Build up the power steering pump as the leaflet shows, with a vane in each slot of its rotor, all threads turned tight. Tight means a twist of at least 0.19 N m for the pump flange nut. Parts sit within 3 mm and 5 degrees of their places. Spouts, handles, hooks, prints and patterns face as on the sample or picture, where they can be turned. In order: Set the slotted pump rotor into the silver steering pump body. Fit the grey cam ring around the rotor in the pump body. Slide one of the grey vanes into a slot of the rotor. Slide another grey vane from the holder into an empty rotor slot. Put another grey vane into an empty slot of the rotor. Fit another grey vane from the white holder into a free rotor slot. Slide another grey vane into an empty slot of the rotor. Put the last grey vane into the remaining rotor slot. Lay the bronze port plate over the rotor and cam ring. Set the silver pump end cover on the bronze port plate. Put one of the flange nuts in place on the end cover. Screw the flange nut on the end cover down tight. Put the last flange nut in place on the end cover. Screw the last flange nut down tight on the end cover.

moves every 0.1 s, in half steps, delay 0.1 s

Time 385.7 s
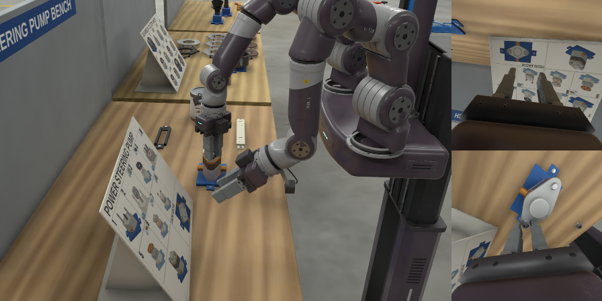C528 R496660545501600500567500574020e537549561 L499647478425564515480500402046e550541472

hold
hold
R501498502500506500500
R500498500500536500500
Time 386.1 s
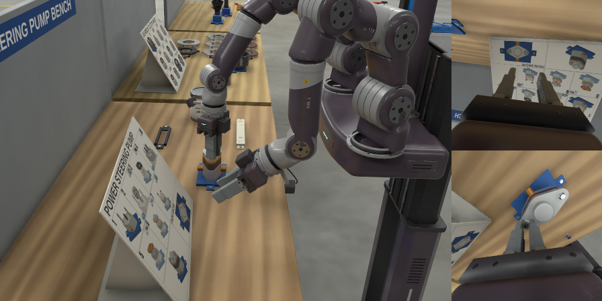C528 R497660545501600500553499585015e537549562 L499647478425564515480500402046e550541472

R499498498498568501500
R499498498498584501500
R497498500498586501500
R497498500498586501500
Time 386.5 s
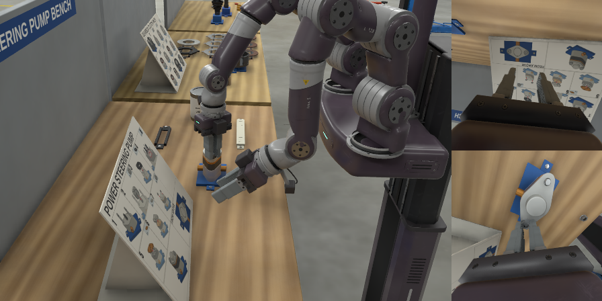C528 R496660544501600500588499548015e537549561 L499647478425564515480500402046e550541472

R497498500500586500500
R496498501500584500500
R497498503498584501500
R497498503498578501500
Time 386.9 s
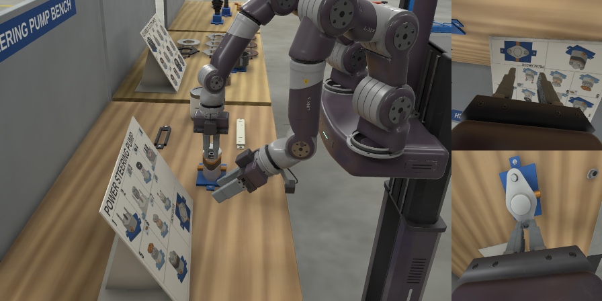C528 R495660544501600500599499485015e537549561 L499646478425564515480500402046e550541472

R497498503500570500500
R498498504500568500500
R498498504500568500500
R498498504500568500500
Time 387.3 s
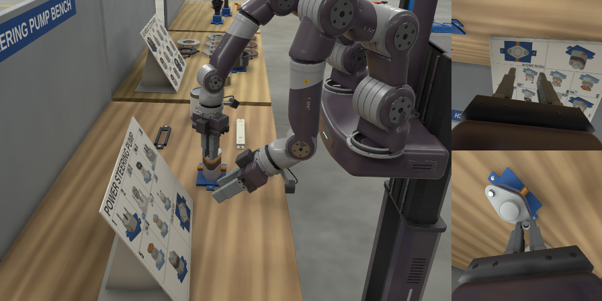C528 R494660545500600500576500435015e536550561 L499646478425564515480500402046e550541472

R498498504498564501500
R500498503498540501500
hold
hold
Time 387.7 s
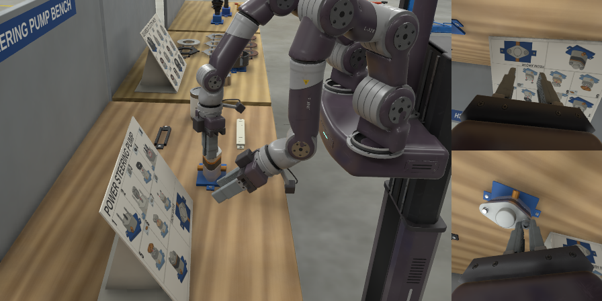C528 R494660545500600500547500412015e536550562 L499647478425564515480500402046e550541472

R501498502500500500510
R501498502500500500507
hold
hold
R503500500498492501500
